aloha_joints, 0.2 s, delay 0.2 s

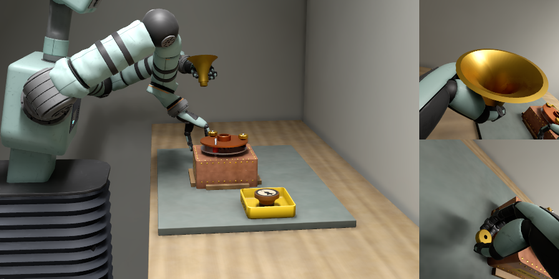R joints 133 28 -112 114 -128 81 -72, 457 11 912, 0 0 -100, 97 -26 0, 19, tips 13 23 105, 21 55 106, 6 54 105. L joints 17 75 14 106 140 -57 51, 498 304 1078, 0 -95 -31, -100 0 0, 27, tips 13 -19 104, 20 -58 105, 5 -60 105. Torso joints 186. Base. Camera 349 -1661 1363, 8 97 -25, 100 -9 -1
[0.297, 1.300, 0.237, 1.854, 2.441, -0.993, 0.885, 0.34, 0.013, -0.019, 0.104, 0.020, -0.058, 0.105, 0.005, -0.060, 0.105, 2.313, 0.488, -1.953, 1.986, -2.231, 1.418, -1.259, 0.23, 0.013, 0.023, 0.105, 0.021, 0.055, 0.106, 0.006, 0.054, 0.105, 0.186, 0.000, 0.000, 0.000]

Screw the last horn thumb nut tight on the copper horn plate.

[0.298, 1.302, 0.235, 1.855, 2.440, -0.992, 0.887, 0.16, 0.014, -0.031, 0.101, 0.020, -0.052, 0.104, 0.006, -0.053, 0.103, 2.436, 0.826, -1.936, 2.131, -2.140, 1.250, -1.622, 0.05, 0.014, 0.040, 0.100, 0.019, 0.048, 0.104, 0.005, 0.048, 0.103, 0.186, 0.000, 0.000, 0.000]
